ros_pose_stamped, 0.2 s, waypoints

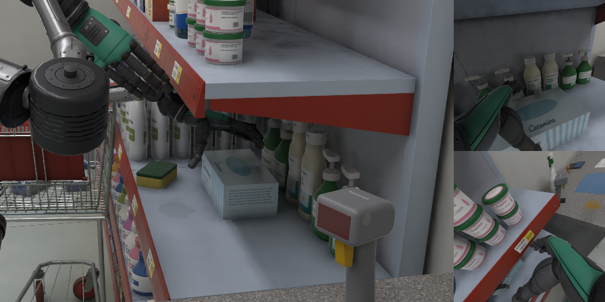R 390 -40 337, 56 59 -58, 48 -80 -36, 96, tips 15 -12 123, 21 106 124, 4 106 125, -13 107 122, -28 104 102. L 594 136 87, 21 -51 -83, -97 2 -25, 96, tips 15 31 110, 21 -126 110, 4 -126 111, -12 -127 108, -30 -122 87. Camera 257 -1188 564, 23 92 -32, 97 -24 3
right_pose: {position: {x: 0.3895, y: -0.0404, z: 0.3366}, orientation: {x: -0.874, y: -0.158, z: -0.372, w: 0.271}}
right_gripper: {position: 0.0960}
right_thumb: {thumb_x: 0.0149, thumb_y: -0.0120, thumb_z: 0.1231}
right_index: {index_x: 0.0211, index_y: 0.1056, index_z: 0.1242}
right_middle: {middle_x: 0.0039, middle_y: 0.1063, middle_z: 0.1253}
right_ring: {ring_x: -0.0126, ring_y: 0.1067, ring_z: 0.1216}
right_little: {little_x: -0.0281, little_y: 0.1043, little_z: 0.1022}
left_pose: {position: {x: 0.5943, y: 0.1363, z: 0.0867}, orientation: {x: 0.647, y: -0.705, z: 0.272, w: 0.100}}
left_gripper: {position: 0.0960}
left_thumb: {thumb_x: 0.0149, thumb_y: 0.0312, thumb_z: 0.1105}
left_index: {index_x: 0.0210, index_y: -0.1257, index_z: 0.1098}
left_middle: {middle_x: 0.0039, middle_y: -0.1261, middle_z: 0.1108}
left_ring: {ring_x: -0.0122, ring_y: -0.1270, ring_z: 0.1082}
left_little: {little_x: -0.0301, little_y: -0.1222, little_z: 0.0870}

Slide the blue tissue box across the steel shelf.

right_pose: {position: {x: 0.3891, y: -0.0401, z: 0.3367}, orientation: {x: -0.874, y: -0.158, z: -0.372, w: 0.271}}
left_pose: {position: {x: 0.6111, y: 0.1203, z: 0.0762}, orientation: {x: 0.657, y: -0.698, z: 0.251, w: 0.134}}
left_thumb: {thumb_x: 0.0149, thumb_y: 0.0263, thumb_z: 0.1139}
left_index: {index_x: 0.0210, index_y: -0.1234, index_z: 0.1112}
left_middle: {middle_x: 0.0039, middle_y: -0.1253, middle_z: 0.1119}
left_ring: {ring_x: -0.0121, ring_y: -0.1269, ring_z: 0.1082}
left_little: {little_x: -0.0301, little_y: -0.1222, little_z: 0.0873}
